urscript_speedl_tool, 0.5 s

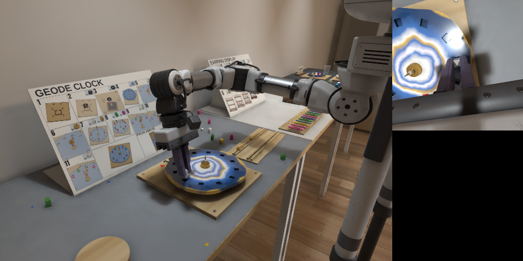R -26 351 578, 19 97 -16, -62 0 -78, 11. Base. Camera 426, 1 38 92, 100 -1 0

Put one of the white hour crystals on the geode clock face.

speedl(in_tool([-0.006, 0.000, 0.023, 0.00, 0.00, 0.00]), a=5)
rq_move(255)
set_base([0.000, 0.000, 0.000])
